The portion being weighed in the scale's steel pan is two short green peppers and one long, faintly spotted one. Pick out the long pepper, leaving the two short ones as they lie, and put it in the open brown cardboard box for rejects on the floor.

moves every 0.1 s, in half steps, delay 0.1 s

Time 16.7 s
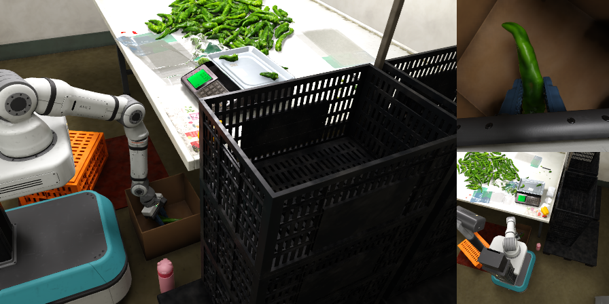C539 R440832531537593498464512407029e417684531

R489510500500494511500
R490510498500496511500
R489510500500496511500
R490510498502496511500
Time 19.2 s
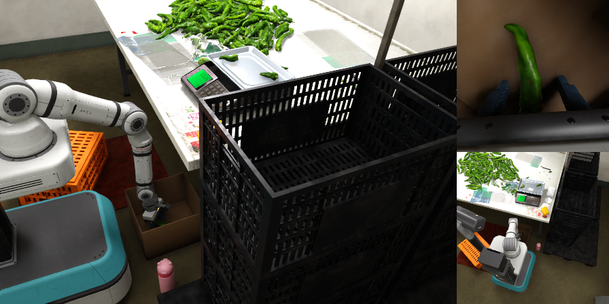C539 R434838530518598502471507405070e419688526

R515484501499506485500
R519480501499508480500
R525474503498510476500
R525468501497512475500
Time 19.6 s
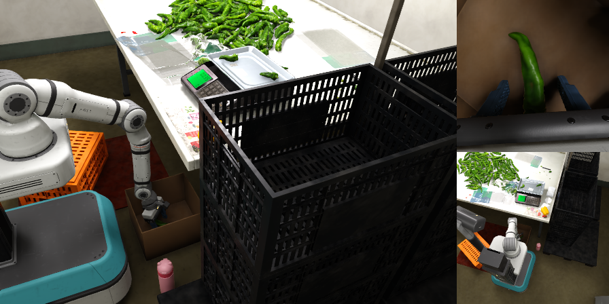C539 R437836531527596500468510406070e418686528

R525462501497514473500
R524460498497514473500
R522456500497514473500
R522450500497514473500
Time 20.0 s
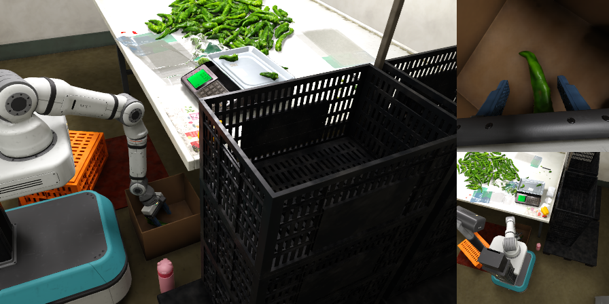C539 R442829531544590496462514409070e416683533

R517442500495514473500
R512434502495514473500
R505424504495516474500
R497416503494516476500
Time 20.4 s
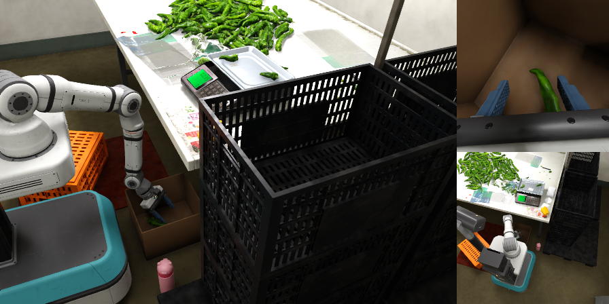C539 R445817531559580489456520413070e412678540

R487412501494514481500
R476412495497510484500
R469414490498508489500
R467418485499508491500
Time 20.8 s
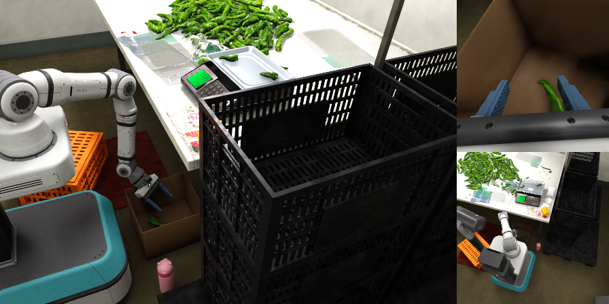C539 R443800531568571481451524416070e407666550

R468420483501506496500
R471420480503506499500
R476426480
R481438482503502499500
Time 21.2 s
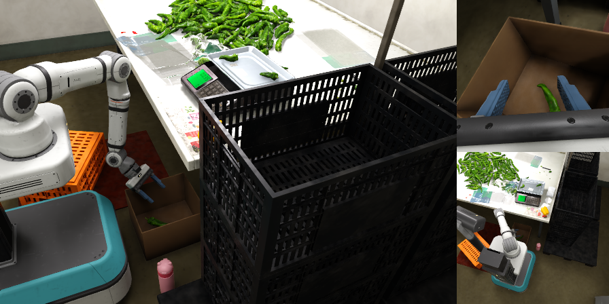C539 R436784528569569478448527419070e403652556

R490462488
R496484494500502500500
R500498500
hold
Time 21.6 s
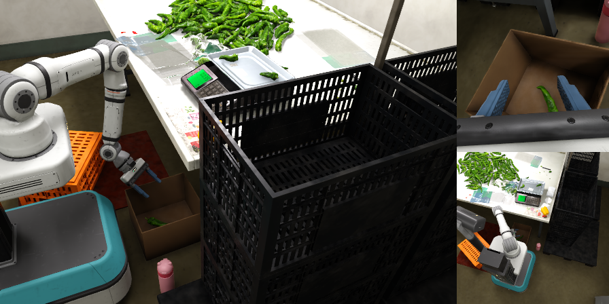C539 R434775525569569478447528420070e403645558

hold
hold
hold
hold
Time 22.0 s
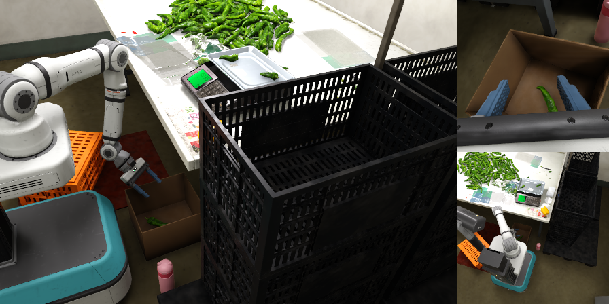C539 R434775525569569478447528420070e402644558

hold
hold
hold
hold
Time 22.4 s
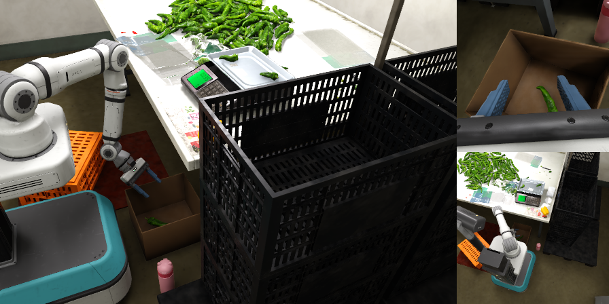C539 R434775525569569478447528420070e402645558

done
